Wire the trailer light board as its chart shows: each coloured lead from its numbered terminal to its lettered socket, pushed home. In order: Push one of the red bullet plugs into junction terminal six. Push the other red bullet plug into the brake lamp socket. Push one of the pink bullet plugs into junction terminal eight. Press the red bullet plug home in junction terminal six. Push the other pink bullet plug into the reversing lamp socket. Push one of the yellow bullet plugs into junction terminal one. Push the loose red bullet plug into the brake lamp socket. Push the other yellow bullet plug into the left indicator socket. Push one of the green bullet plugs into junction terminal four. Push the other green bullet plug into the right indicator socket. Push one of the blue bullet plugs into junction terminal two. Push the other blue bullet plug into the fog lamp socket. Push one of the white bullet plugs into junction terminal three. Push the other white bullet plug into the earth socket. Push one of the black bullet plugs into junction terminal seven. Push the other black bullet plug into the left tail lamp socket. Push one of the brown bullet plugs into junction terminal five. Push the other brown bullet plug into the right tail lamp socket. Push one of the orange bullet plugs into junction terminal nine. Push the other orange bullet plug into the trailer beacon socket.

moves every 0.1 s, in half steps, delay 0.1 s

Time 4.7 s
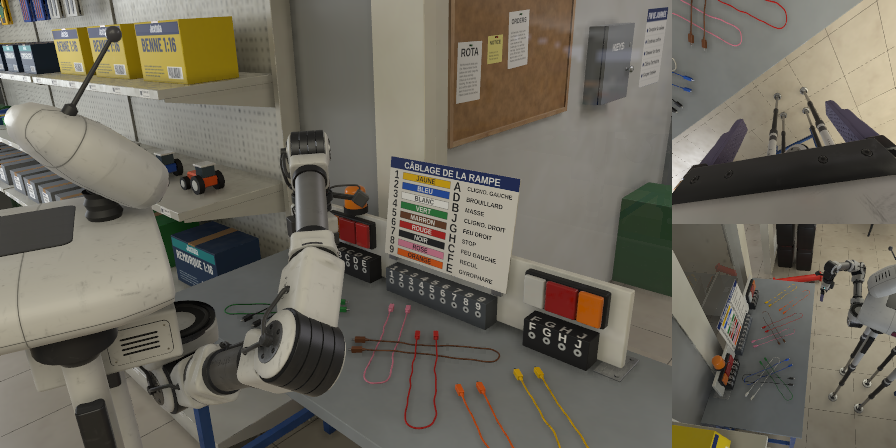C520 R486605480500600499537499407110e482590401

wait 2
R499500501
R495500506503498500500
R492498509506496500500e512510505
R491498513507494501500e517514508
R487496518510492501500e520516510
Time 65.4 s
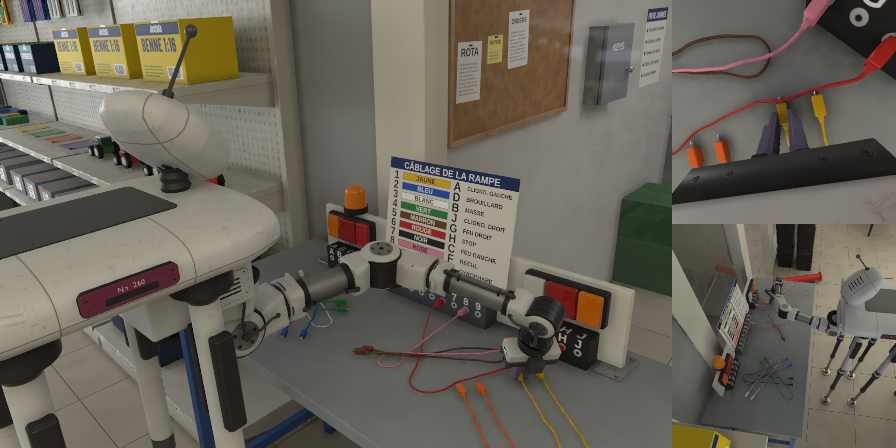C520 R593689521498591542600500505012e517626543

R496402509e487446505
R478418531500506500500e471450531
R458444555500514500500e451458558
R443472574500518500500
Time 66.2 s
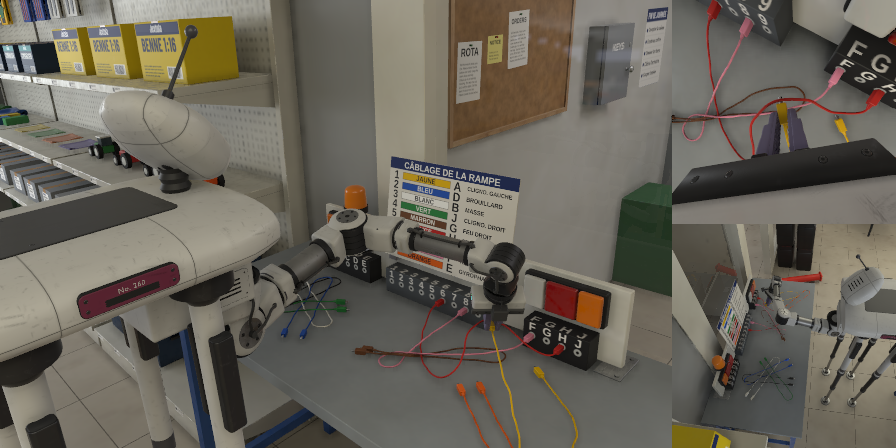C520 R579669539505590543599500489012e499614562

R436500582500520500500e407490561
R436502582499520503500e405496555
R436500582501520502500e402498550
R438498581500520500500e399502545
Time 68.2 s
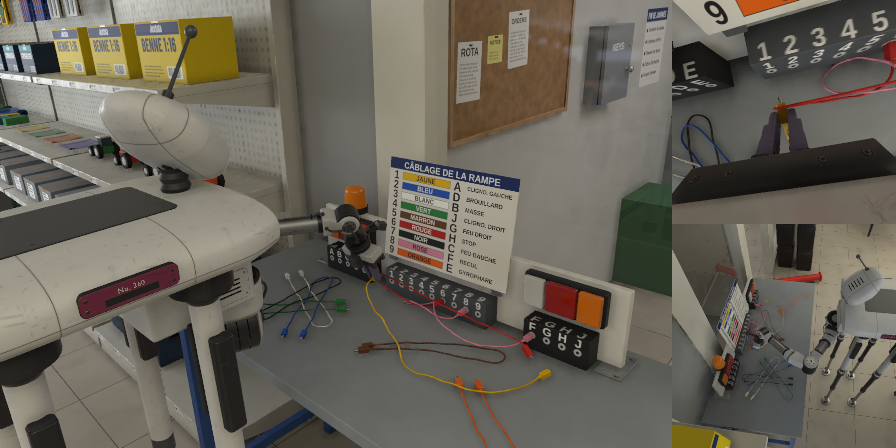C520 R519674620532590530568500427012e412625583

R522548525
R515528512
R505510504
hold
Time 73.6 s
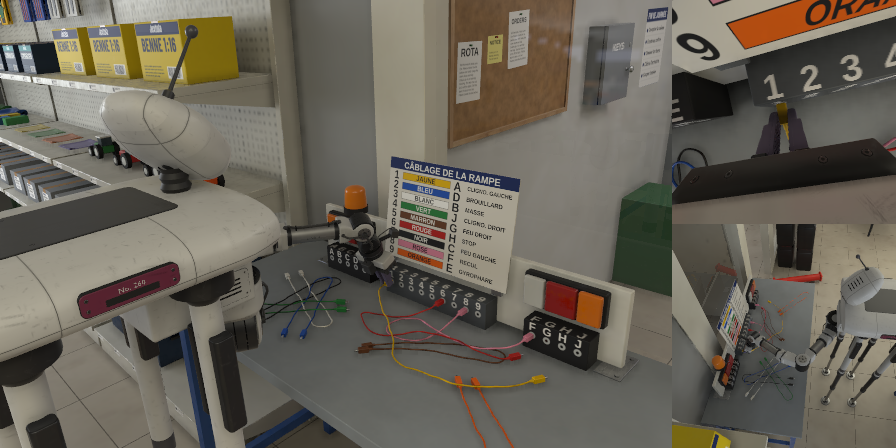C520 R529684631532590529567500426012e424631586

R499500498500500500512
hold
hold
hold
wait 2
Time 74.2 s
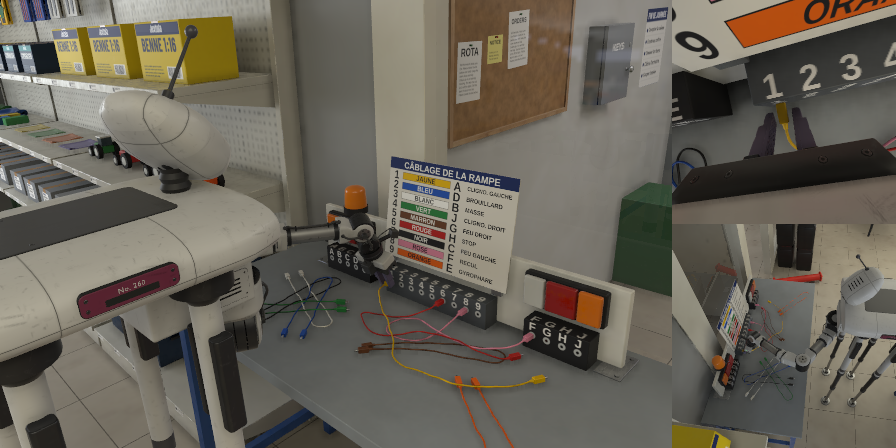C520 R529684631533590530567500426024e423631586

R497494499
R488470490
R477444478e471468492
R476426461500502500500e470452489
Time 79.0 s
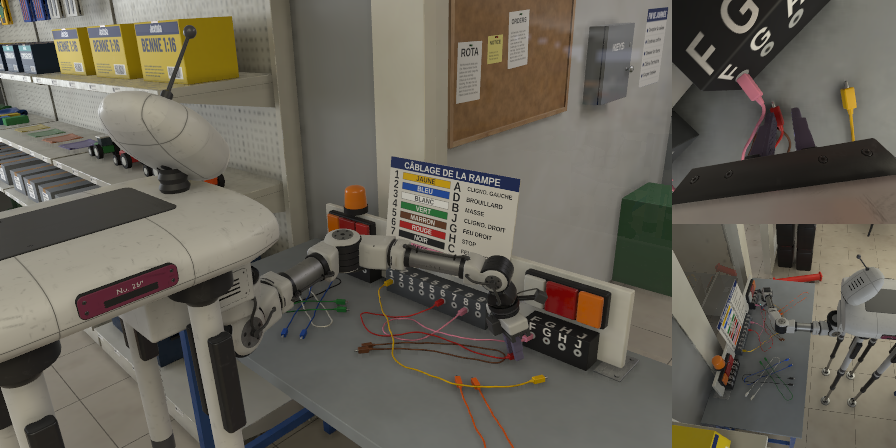C520 R596689540526596507523501403010e497629567

hold
hold
hold
R503504501500500500500
hold
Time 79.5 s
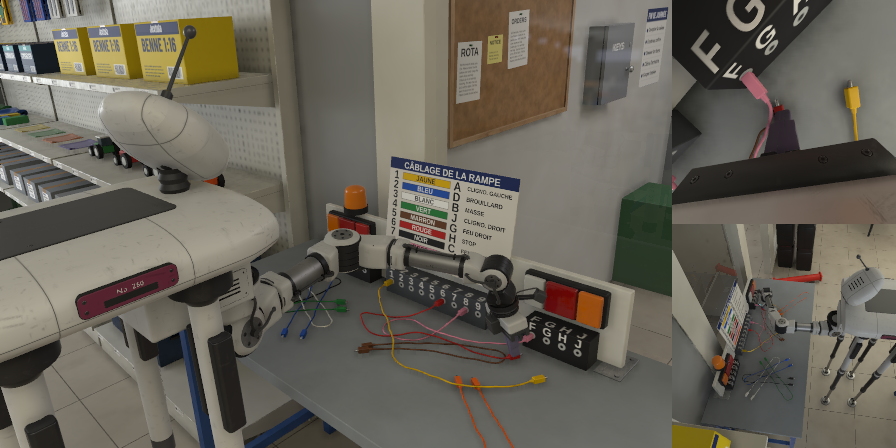C520 R596689539526596507523501403000e497629567

hold
hold
R500500500
hold
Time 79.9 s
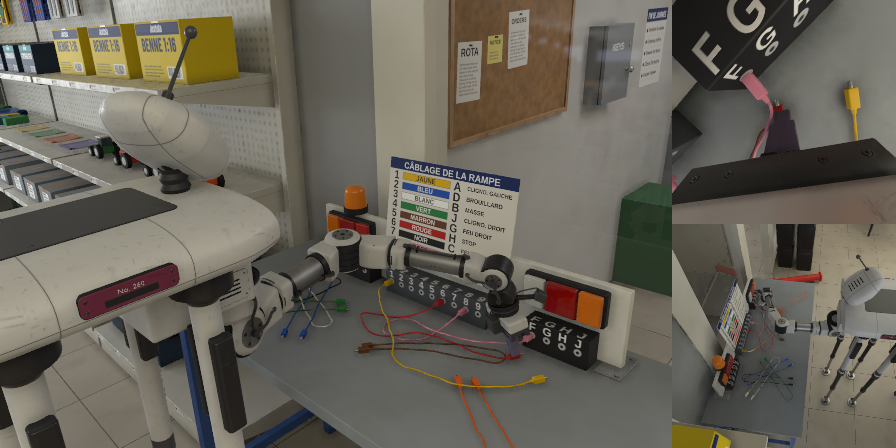C520 R596689539526596507523501403000e497629567

hold
hold
hold
R500502500500500500524
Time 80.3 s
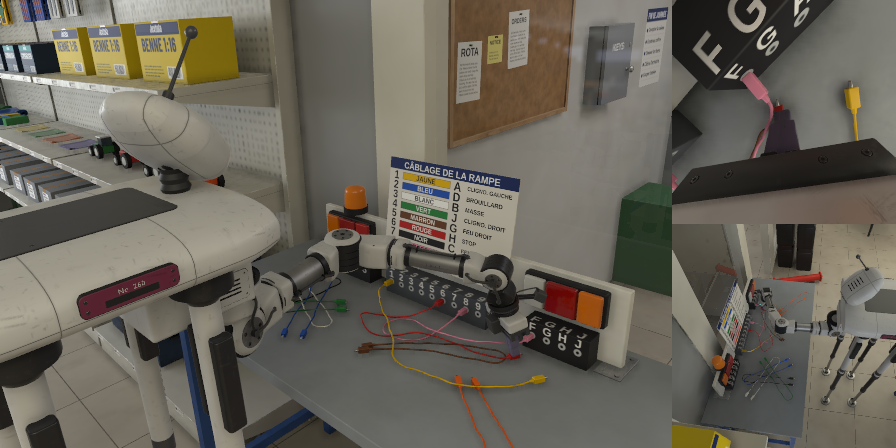C520 R596689539526596507523501403000e497629567

hold
hold
hold
hold
hold
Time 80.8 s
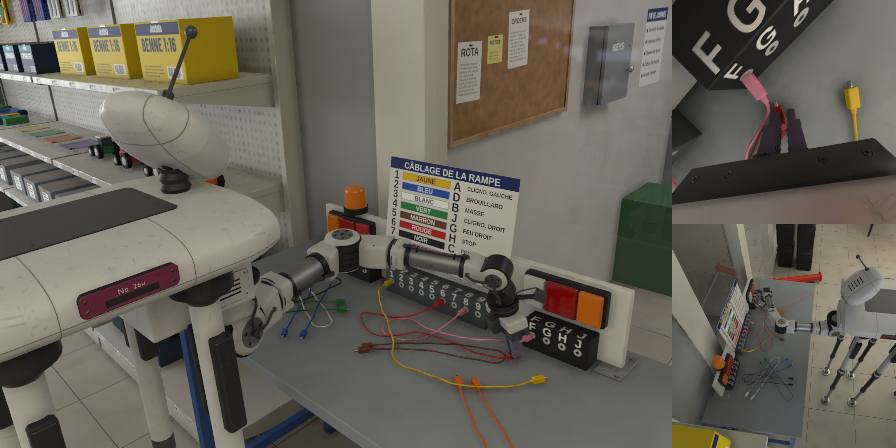C520 R596689539526596506522501403017e497629567

R501500502
hold
R495490498498500501500
R487472493
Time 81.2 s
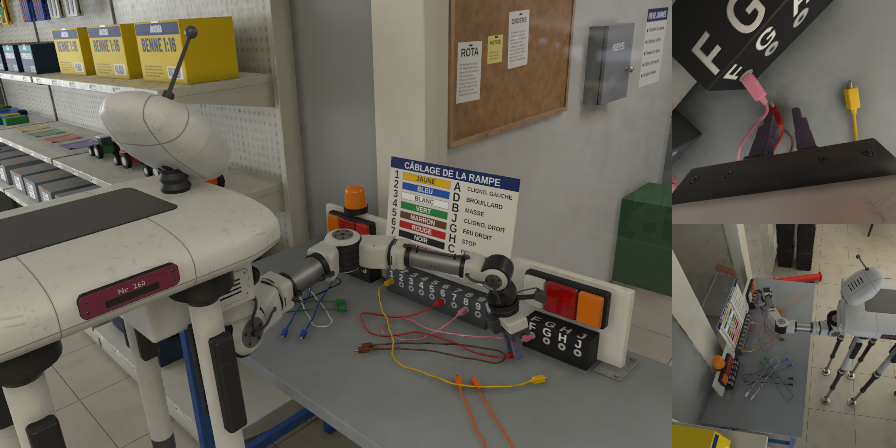C520 R596689539525596506522501403024e496628567

R480448492498500501503
R476428492500500500500e482462509
R475420495500500500504e479456508
R477426494e482456505
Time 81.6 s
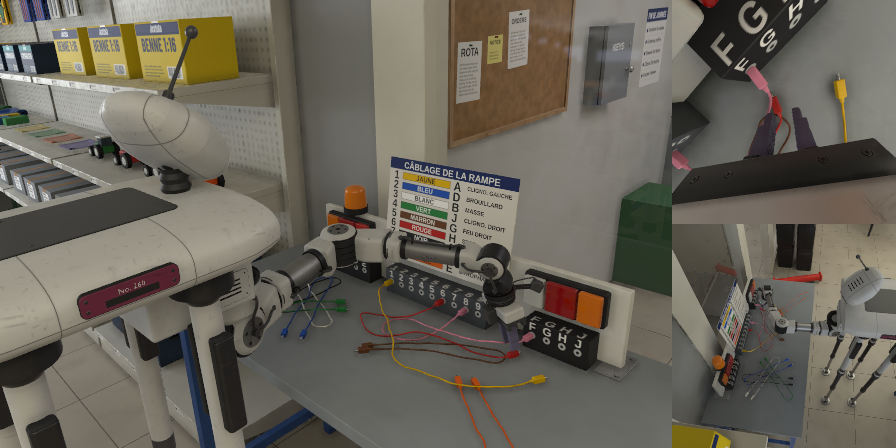C520 R593680538525597506522500403024e494624569

R483448497
R493472499
hold
hold
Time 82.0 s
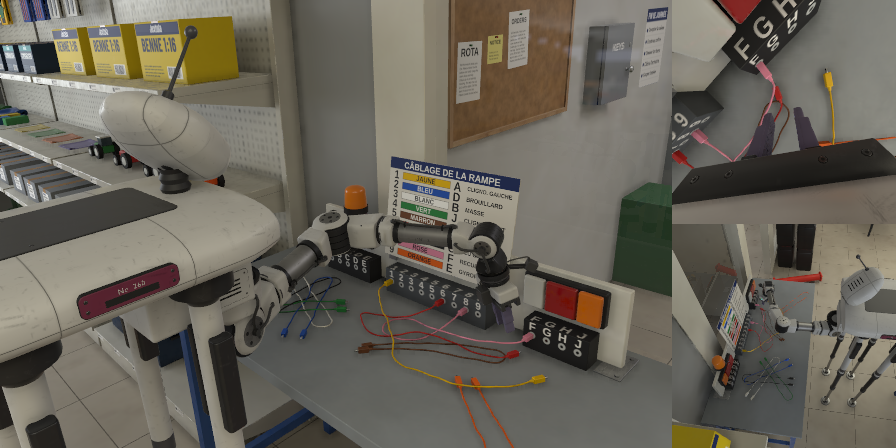C520 R589669537525597506522500403028e491618569

hold
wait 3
R501500497
hold
hold
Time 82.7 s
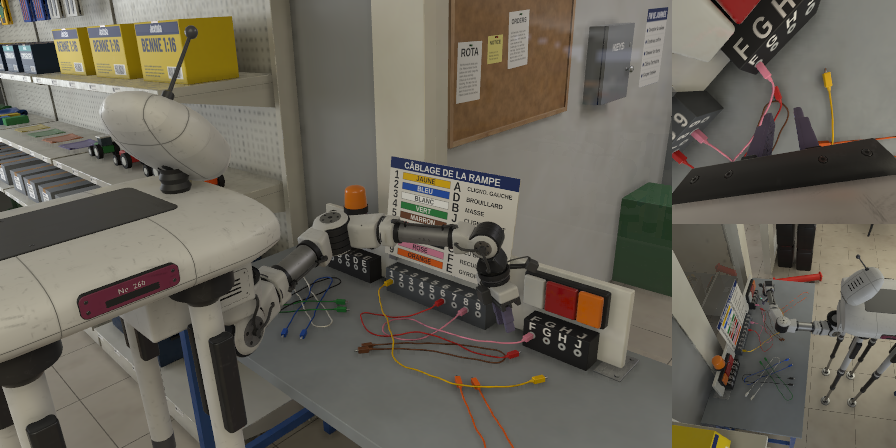C520 R589669537525597506522500402028e491618569

hold
R498534505500490500494
R498566510500484500500
R499584512500484500500e503536505
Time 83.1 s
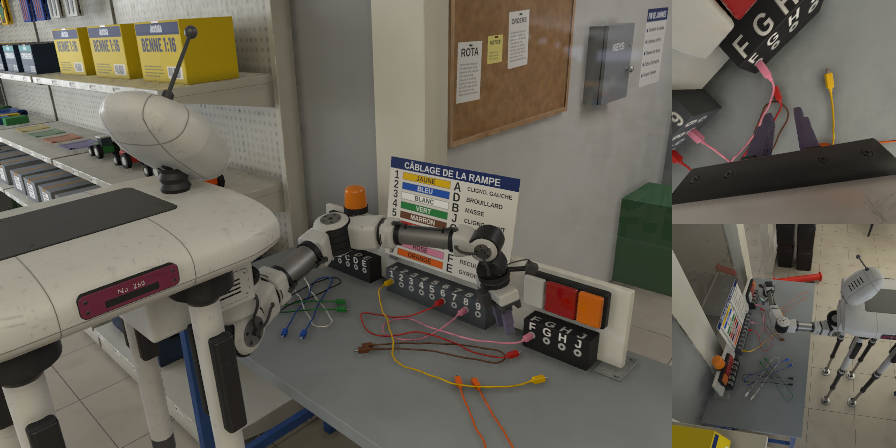C520 R589673537525597507526500404028e492619569

R503576510500488500500e504530503
R501556506
R501536502
R500524500
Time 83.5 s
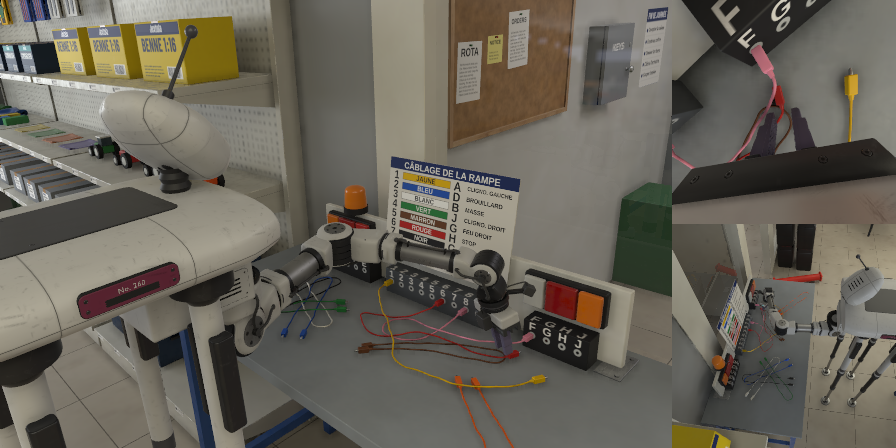C520 R590687539524597508533500406022e492625570

R502520499
R503518501
R503516501
R508510503
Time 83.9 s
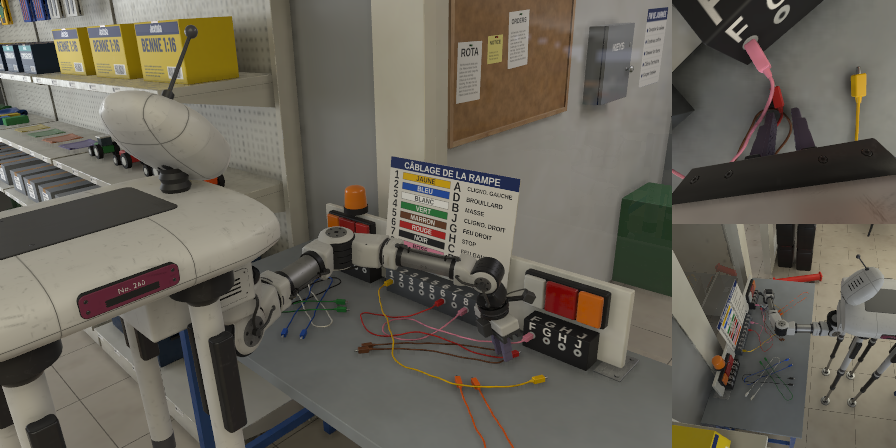C520 R590691539524597508533500406022e493628570

R514504506
R519502506
R519500506
R519500506
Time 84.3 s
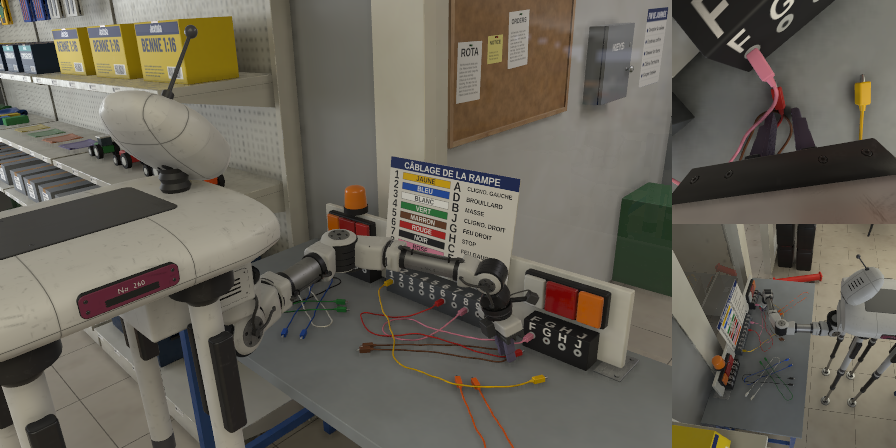C520 R593692540524597508533500406022e495630569

R519500506
R513502504
hold
hold
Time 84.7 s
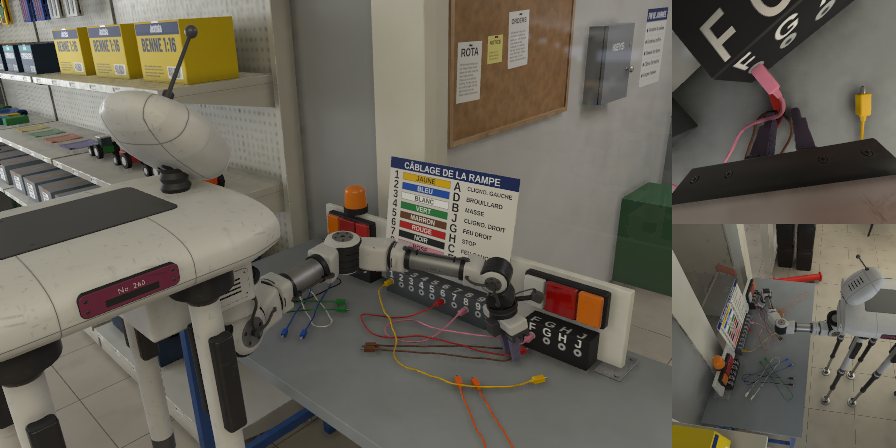C520 R596692541524597508533500406022e496630567

R500500500502500499478
hold
hold
hold
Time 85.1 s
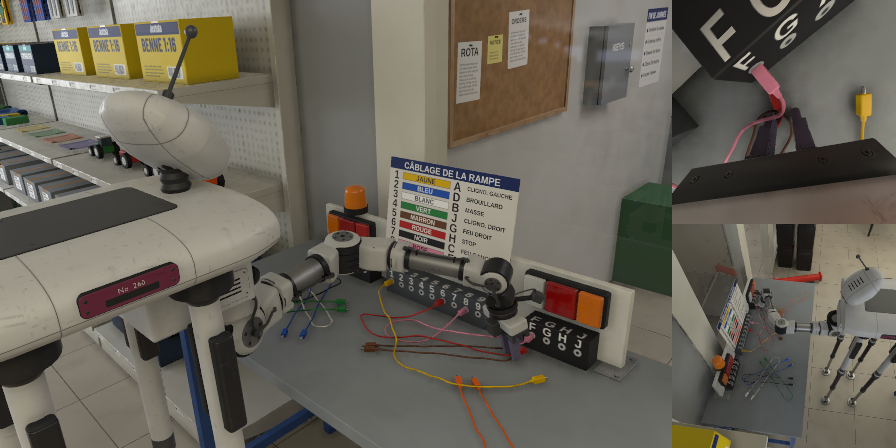C520 R596692541524597509533500406022e496630567

hold
hold
hold
hold
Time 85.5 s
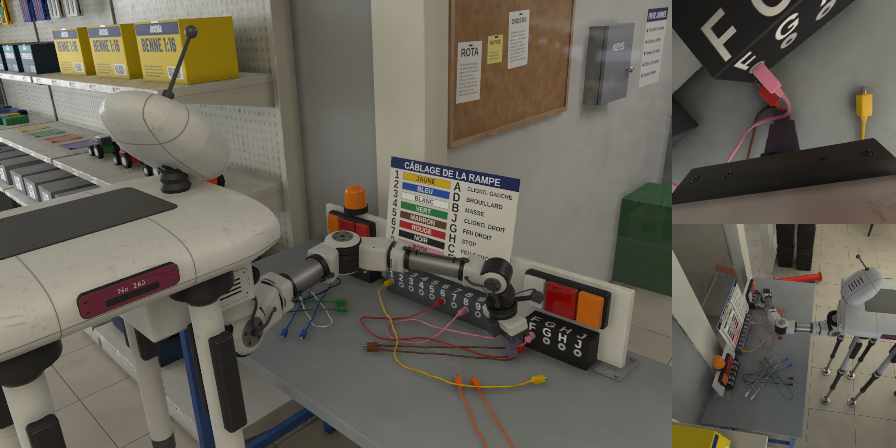C520 R596692541524597509533500406000e496630567

R502502499500500500524
Re499492498
hold
R500500500
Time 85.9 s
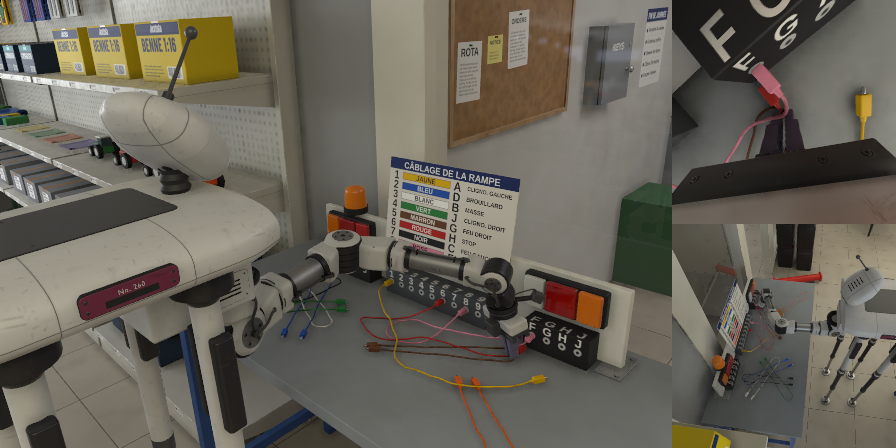C520 R596692541524597509533500406020e497629567

hold
hold
R496490500
R489464497
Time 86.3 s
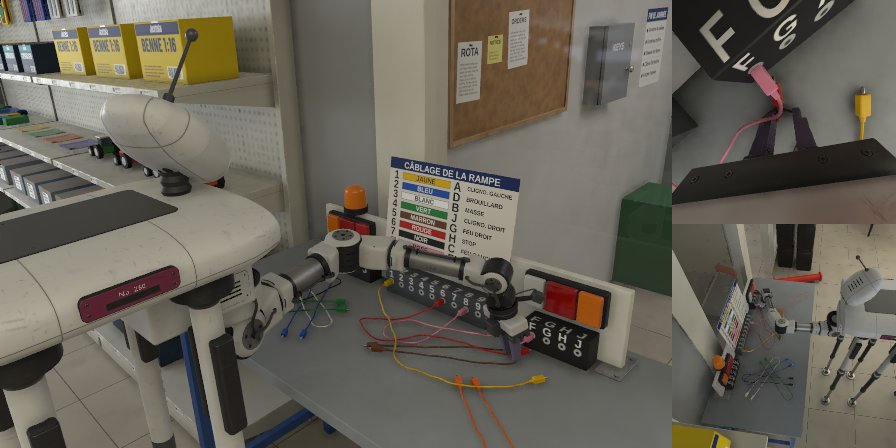C520 R596692541524597509533500406024e497629567

R481438494500500500503
R476420492
R475418495500500500504e479454508
R478424493e482454505
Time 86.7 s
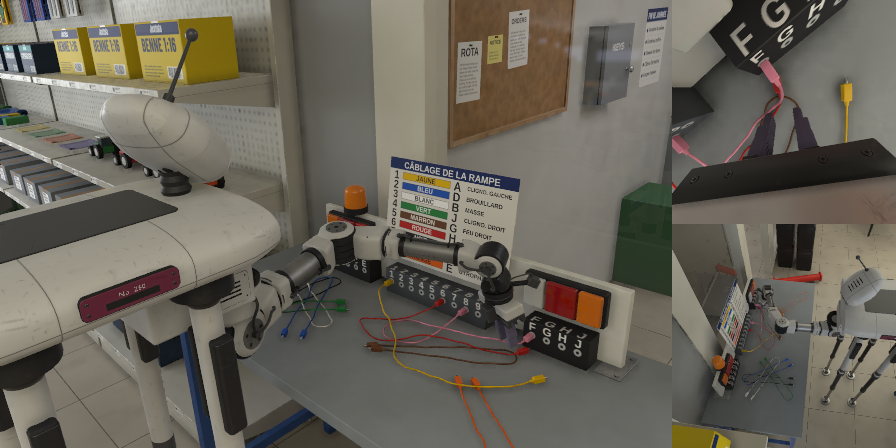C520 R591677540524597509533500406028e493621569

R483442493
R491470496498498501500
R497490499
hold
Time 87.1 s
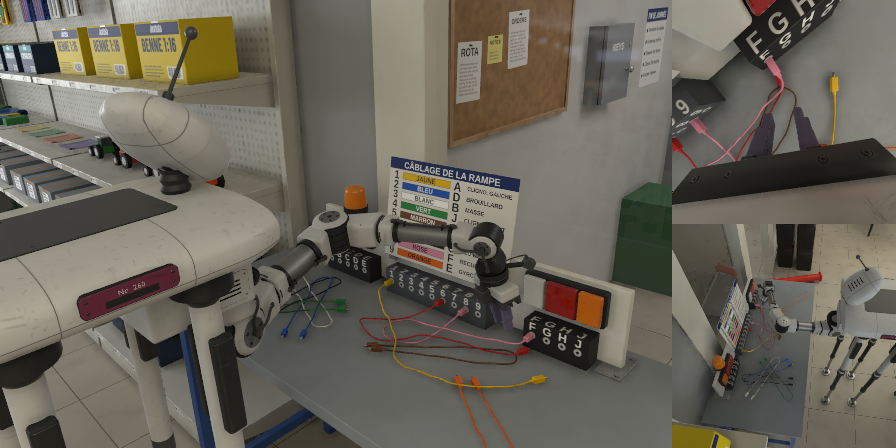C520 R589669539524597509534500406028e491617569

hold
hold
R503512505499522503486
R503522510499546503500
R503530514500560504500e495532512
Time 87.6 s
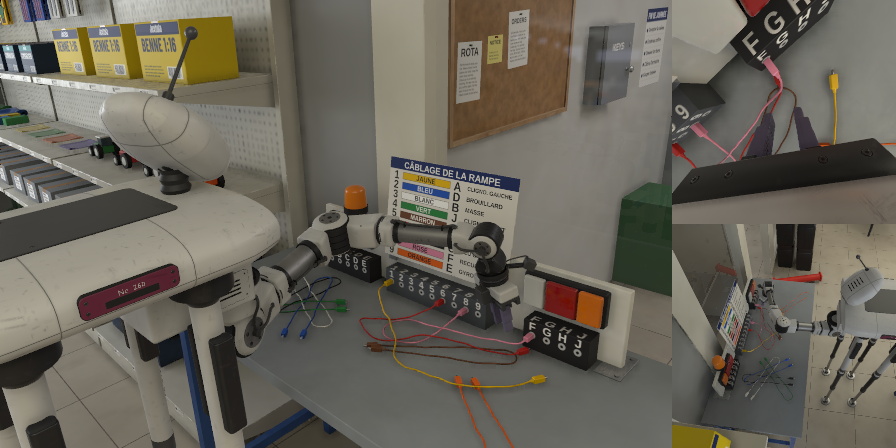C520 R589670539524597506524500403028e491618569

R504532516500564504500e496528509
R504534516500566504500e498528505
R503540514500562504500
R502552508500542504500
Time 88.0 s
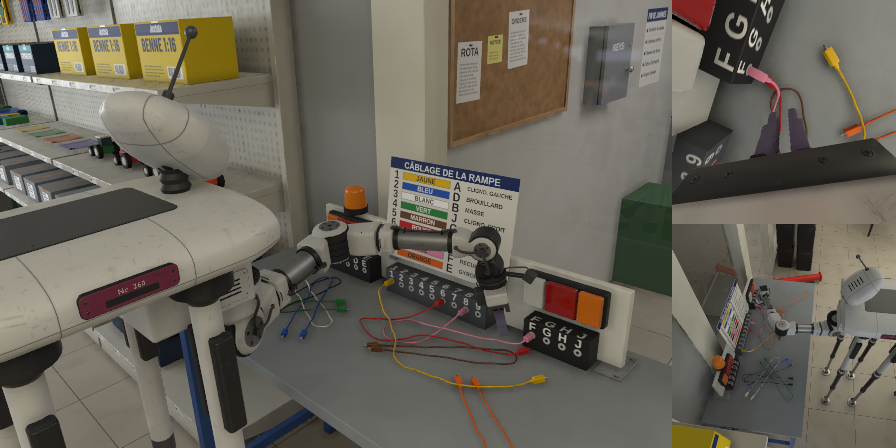C520 R590677542522597496480500402014e490624571

R504560503501522502500
R503550501
R502534499
R502522499
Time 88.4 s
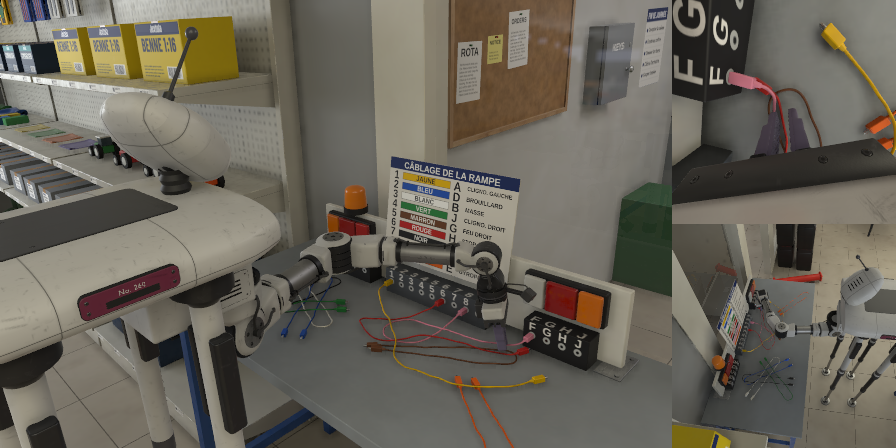C520 R590687543520598493465500406014e491632571

R500520500
R500520500e500502500
R502518499500500500486
R502510499
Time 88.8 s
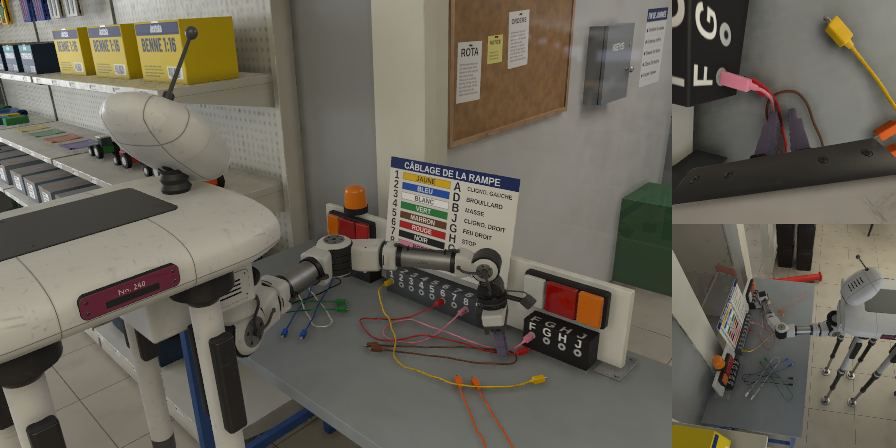C520 R590691543520598493466500406014e491634571

R500506500
hold
hold
hold
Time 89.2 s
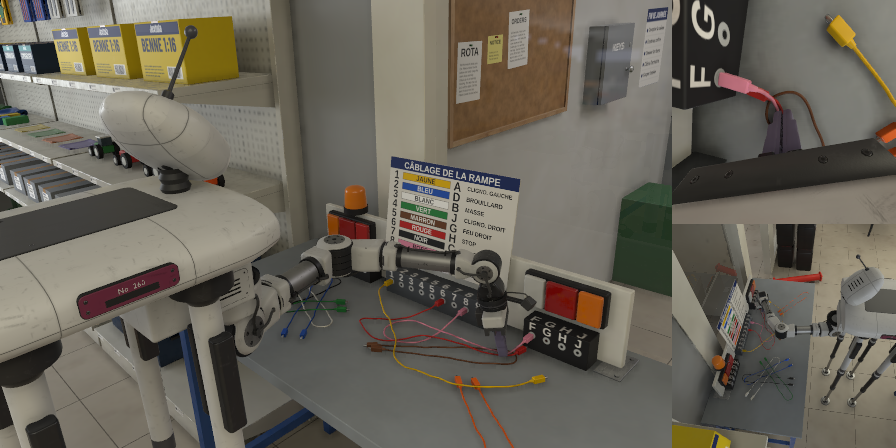C520 R591692543520598493466501406000e491634571

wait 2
R500492500
R499480498499500503514
R496474493
R495476485
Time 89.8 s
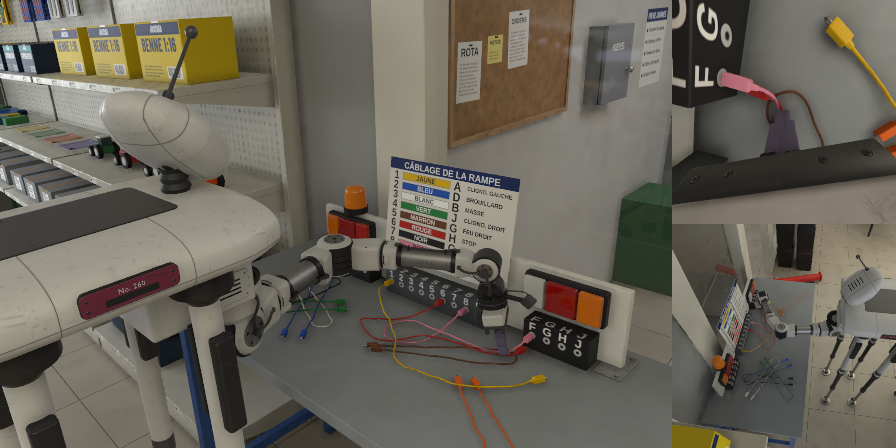C520 R591690543520598493466500406000e492633571

R494486483
R495492487
R498498492
hold
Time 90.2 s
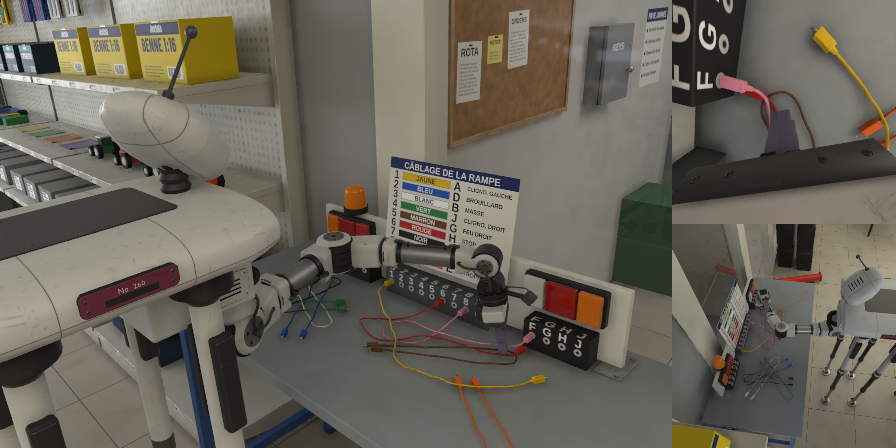C520 R589687540519598493466500406005e492631571

hold
hold
R494506505500494500500
R490512512500488500500
R495512516500490500500
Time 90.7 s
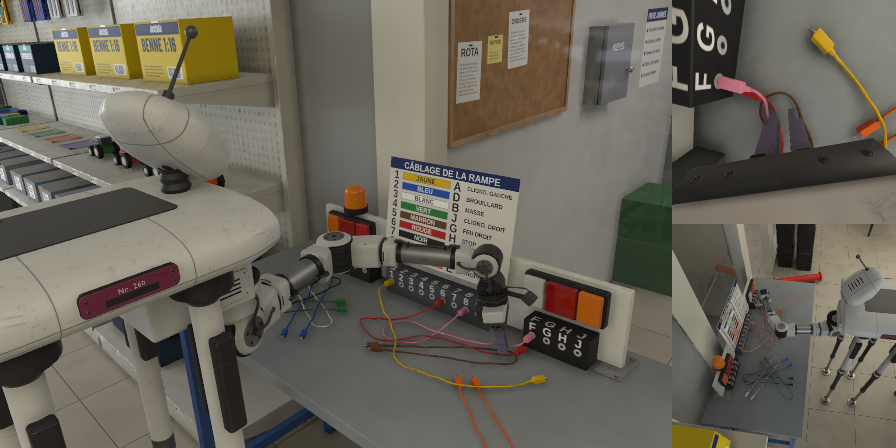C520 R589687540519598493467500406014e491631571

R502508517
R505506513
R503506510
R500512504
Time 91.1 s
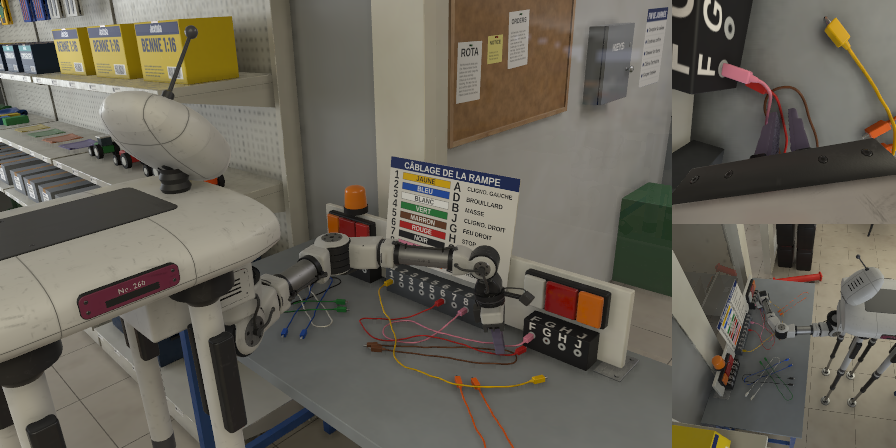C520 R589689543520598494471500404014e490633572

R500516500e500502500
R500518500e500502500
R500514500
R500510500
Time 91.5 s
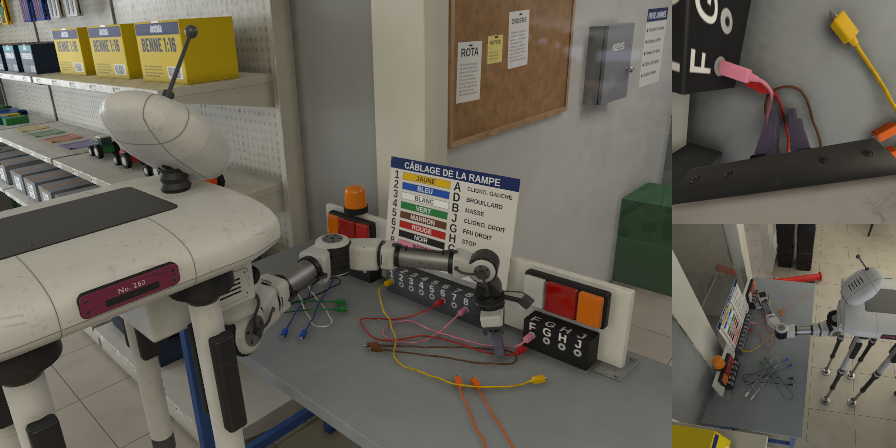C520 R589692544519598494471500404014e490633572

hold
R500502500500500500486
hold
hold
hold
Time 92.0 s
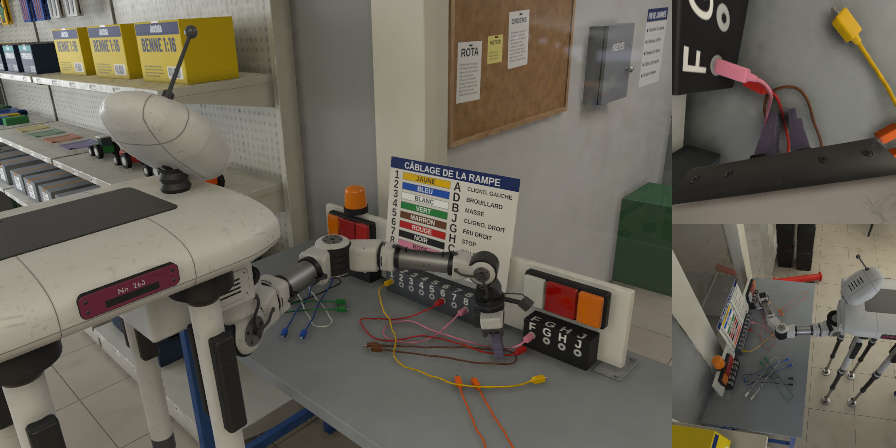C520 R589693544520598494471500404014e490634572

hold
hold
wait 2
R496488488500498500500
R489476474
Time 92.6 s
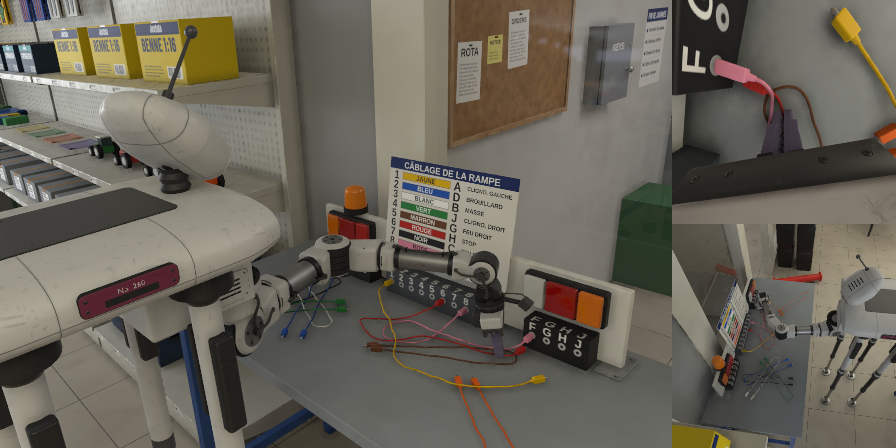C520 R589693544519598494471500404004e490634572

R485474461502494499500
R482484455500492500500
R479492450500488500500e500488500
R478496448500488500500e501484497
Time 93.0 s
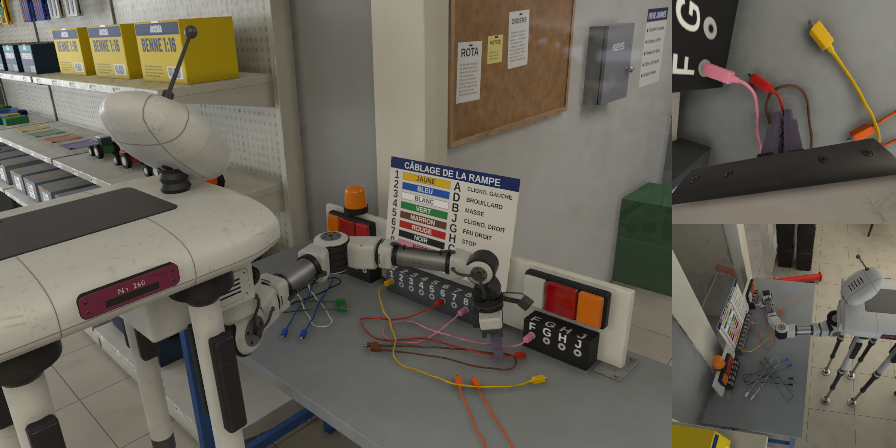C520 R586689537520598495475500403004e490632572

R477498446500488500500e503484496
R476504445498488501500
R477504446498488501500
R477512451500490500500
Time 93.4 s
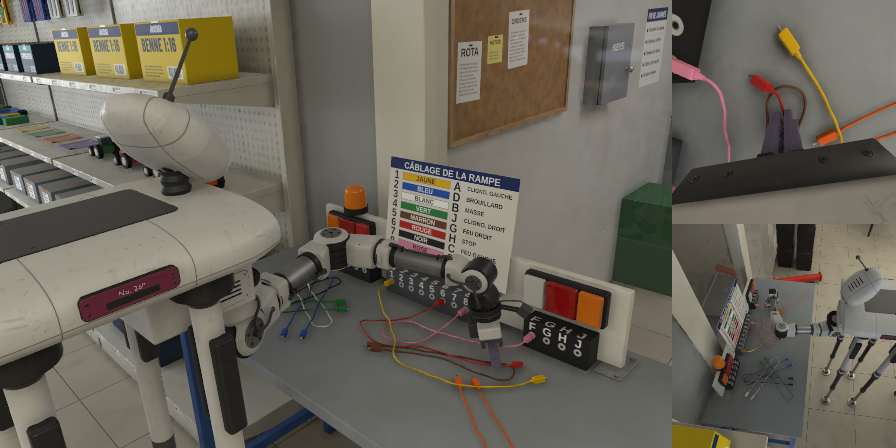C520 R582688526520598497483500401004e490629572

R487508471500494500500
R495504489
hold
hold
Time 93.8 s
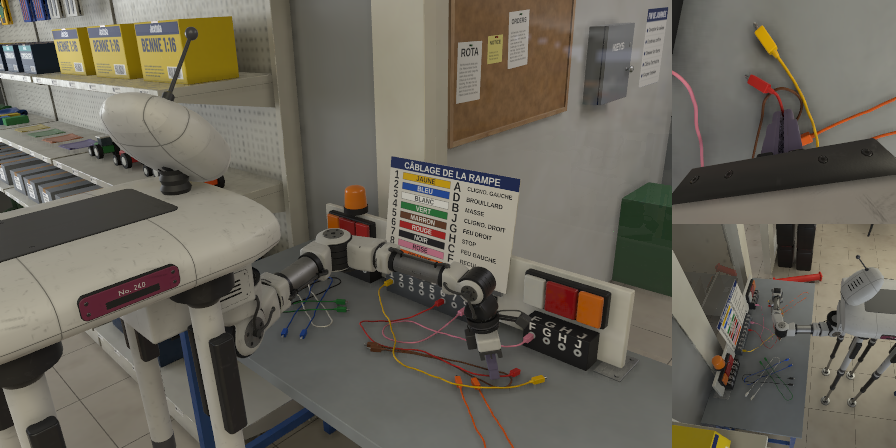C520 R579690519520598497488500401004e491629571

hold
R500500500500500500521
hold
hold
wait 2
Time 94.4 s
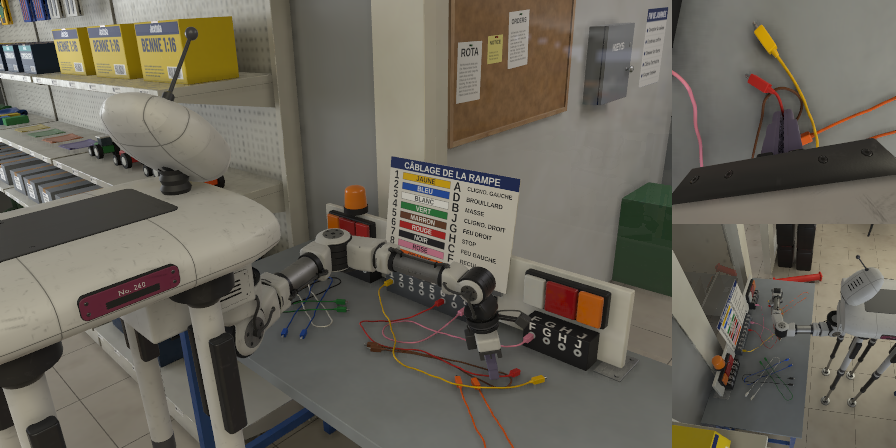C520 R578690519520598497488500401009e491630571

hold
R501482502
R503454501e497472499
R503424501499498498500e496456497
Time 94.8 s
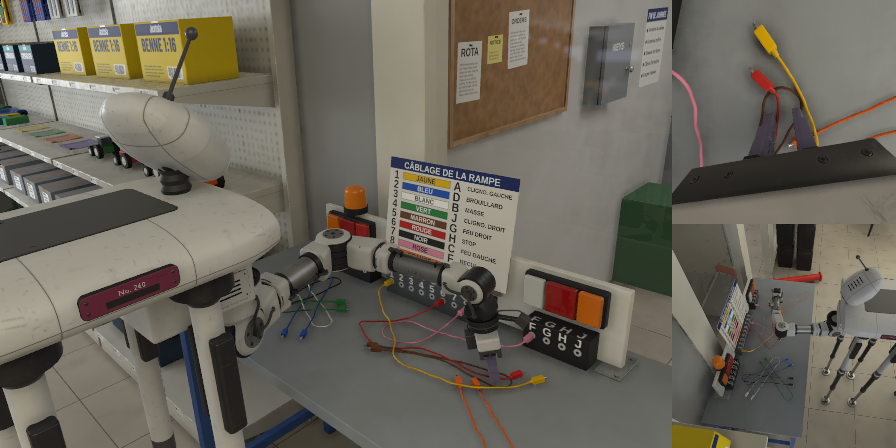C520 R578689519520598497488500401025e491629571

R502406499
R504414500501482497500
R513438498502456490500
R520468494502434486503e512464483
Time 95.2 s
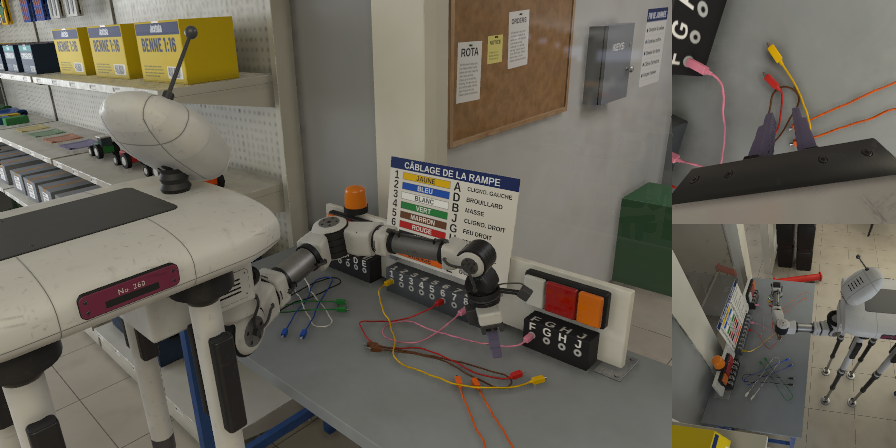C520 R579672520522598498492500400025e491620570

R523488493504422482500e522462473
R525500492507418483500e533464463
R526504494509416482500e543474456
R524504494510422484504e547482451
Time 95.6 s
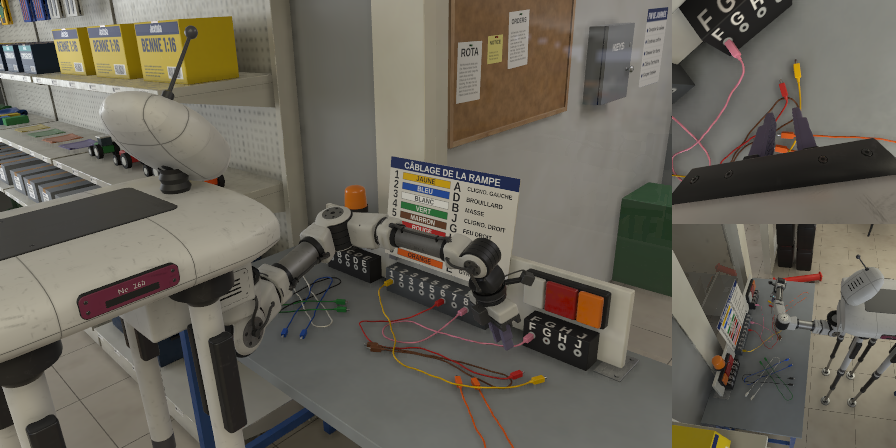C520 R583668518529595514542501409025e494613565

R518502495510434488500e543486453
R512500496507456492500e531490464
R506500499503478496500
hold
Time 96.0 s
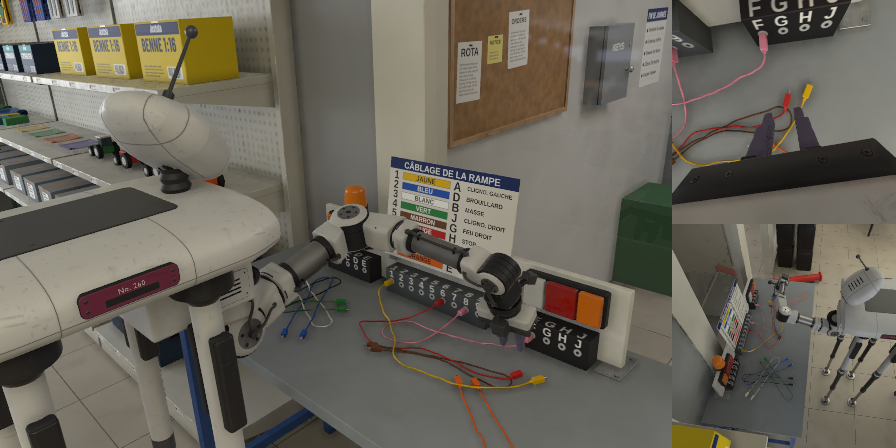C520 R587669517526591533579500439029e503610556

R500500500500500500500
hold
hold
hold
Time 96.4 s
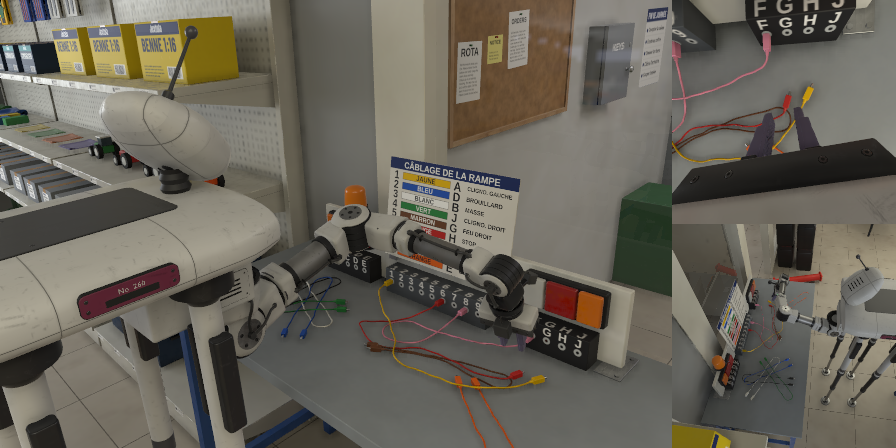C520 R587669517525591534580500440029e503610556

R505522504500520500500
R508544512500542500500
R511560517500556500500
R512560514498558501500e471536540
